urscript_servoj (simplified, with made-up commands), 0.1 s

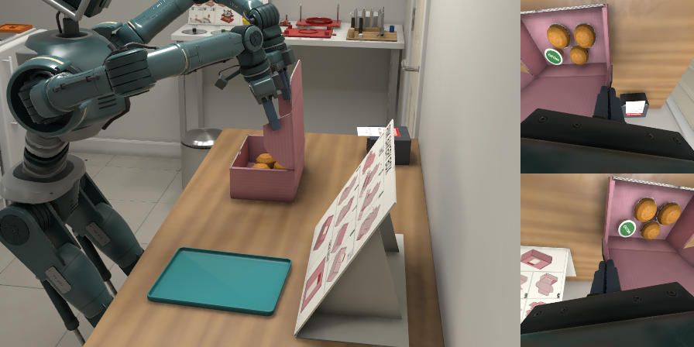R joints 114 31 -100 87 -82 79 37, 555 -123 198, 31 8 -95, -31 95 -2, 2. L joints 131 25 -127 87 -63 63 33, 556 126 198, 31 -7 -95, 29 96 2, 2. Torso joints 339. Base. Camera 762 -1705 723, -14 92 -38, 99 15 0
right: servoj([1.9816, 0.5463, -1.7481, 1.5252, -1.4382, 1.3824, 0.6504])
right: rq_move(251)
left: servoj([2.2855, 0.4290, -2.2130, 1.5206, -1.0982, 1.1037, 0.5731])
left: rq_move(251)
set_torso([0.339])
set_base([0.000, 0.000, 0.0000])

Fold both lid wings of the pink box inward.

right: servoj([1.9992, 0.5251, -1.7730, 1.5617, -1.4836, 1.3729, 0.8660])
right: rq_move(254)
left: servoj([2.2951, 0.4094, -2.2078, 1.5637, -1.1727, 1.0910, 0.8086])
left: rq_move(255)
set_base([0.000, 0.000, -0.0002])
